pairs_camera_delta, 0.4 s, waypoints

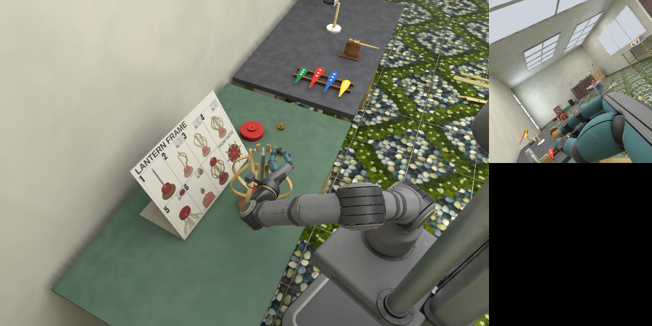R 93 -34 1063, -19 -73 66, 97 -23 2, 0, tips 14 34 103, 20 45 106, 3 43 104. Base. Camera 1066, 0 -64 -77

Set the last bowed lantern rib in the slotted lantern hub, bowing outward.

position x=-4 y=+5 z=+1 rotation rx=-11.7 ry=+4.2 rz=-0.1 thumb thumb_x=+4 thumb_y=+27 thumb_z=-15 index index_x=-4 index_y=-19 index_z=-9 middle middle_x=+1 middle_y=-11 middle_z=-7 | base forward=+0 left=+0 turn_left=+0.0
